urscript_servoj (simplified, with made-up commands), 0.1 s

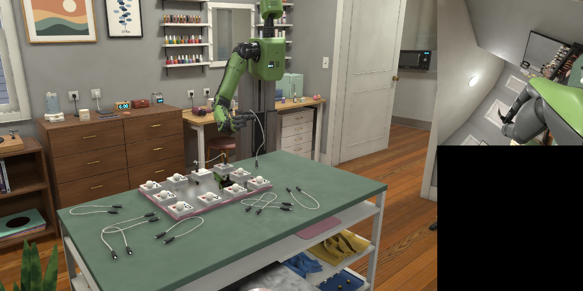R joints 12 30 69 30 122, 629 -352 1091, 69 66 28, 64 -75 19, 0, tips 15 37 124, 16 58 125, 7 45 63, -10 43 56. Torso joints 797. Base. Camera 1980 -947 1415, -91 29 -29, 31 95 -2
servoj([0.2100, 0.5201, 1.2077, 0.5254, 2.1315])
rq_move(255)
set_thumb([0.015, 0.037, 0.124])
set_index([0.016, 0.058, 0.125])
set_middle([0.007, 0.045, 0.063])
set_ring([-0.010, 0.043, 0.056])
set_torso([0.797])
set_base([0.000, 0.000, 0.0000])

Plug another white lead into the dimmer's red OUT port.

servoj([0.1560, 0.5809, 1.1901, 0.4507, 2.1507])
set_thumb([0.017, 0.049, 0.120])
set_index([0.018, 0.047, 0.121])
set_middle([0.007, 0.045, 0.062])
